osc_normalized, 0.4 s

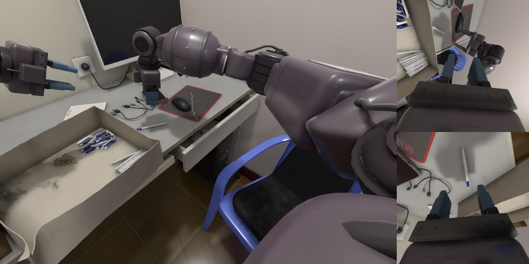R 806 -303 129, 6 13 -99, -93 38 0, 57. L 822 -104 254, 11 -84 -53, 9 -52 85, 33. Camera 297 -57 444, 55 -51 -67, -68 -73 0

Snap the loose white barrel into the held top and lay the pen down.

done
